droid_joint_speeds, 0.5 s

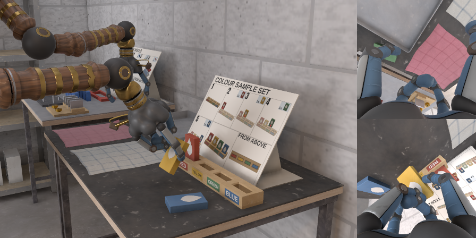R joints 89 46 -106 106 35 -58 13, 672 -385 102, 54 10 -84, 81 21 54, 0, tips 0 20 147, 32 2 179, 0 -23 110, -43 1 184. L joints -52 49 86 97 -49 -97 50, 659 240 136, 0 0 -100, 0 -100 0, 94, tips 0 139 161, 67 0 179, 0 26 113, -67 0 179. Torso joints 511. Base. Camera 374 -1431 487, 28 92 -26, 96 -30 -1

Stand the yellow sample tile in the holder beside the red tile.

[0.11, -0.29, -0.01, -0.40, -0.10, 1.23, -0.26, 1.00, 0.000, 0.000, 0.000, 0.000, 0.000, 0.000, 0.000, 0.000, 0.000, 0.000, 0.000, 0.000, 0.00, 0.00, 0.00, 0.00, 0.00, 0.00, 0.00, 0.52, 0.000, 0.000, 0.000, 0.000, 0.000, 0.000, 0.000, 0.000, 0.000, 0.000, 0.000, 0.000, 0.000, 0.000, 0.000, 0.000]
